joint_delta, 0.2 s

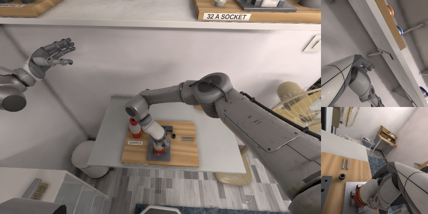R joints 79 -1 -107 52 -78 93 8, 475 57 136, 0 -1 -100, -51 -86 1, 51, tips 13 16 134, 26 83 135, 8 84 135, -11 46 60. L joints -57 128 16 121 104 61 86, 584 396 541, 43 -90 10, -90 -43 -3, 104, tips 9 10 133, 25 -112 135, 7 -113 135, -11 -113 131. Torso joints 919. Camera 132 13 818, 64 7 -77, 11 -99 0

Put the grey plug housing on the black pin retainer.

R450547556471585473697485t500522496i498489498m499489498r500499501 L501500500500500499500500
